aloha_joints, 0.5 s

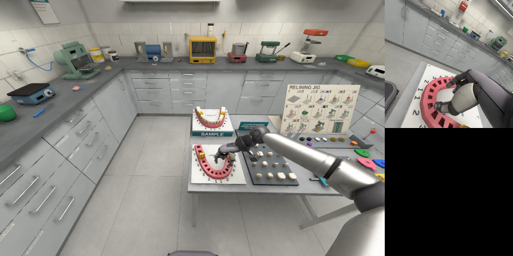R joints 100 62 73 100 -51 -58 -37, 454 -129 66, -27 11 -96, 40 92 0, 26, tips 13 13 105, 12 66 106, 5 37 62, -8 34 55. Torso joints 763. Base. Camera 135 0 567, 74 1 -67, 2 -100 0
[1.740, 1.080, 1.270, 1.745, -0.895, -1.018, -0.641, 0.32, 0.013, 0.013, 0.105, 0.012, 0.066, 0.106, 0.005, 0.037, 0.062, -0.008, 0.034, 0.055, 0.763, 0.000, 0.000, 0.000]

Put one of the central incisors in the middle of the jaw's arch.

[1.939, 1.436, 1.109, 1.975, -1.544, -0.809, 0.141, 0.32, 0.013, 0.012, 0.105, 0.012, 0.065, 0.106, 0.005, 0.037, 0.062, -0.008, 0.033, 0.055, 0.763, 0.000, 0.000, 0.000]
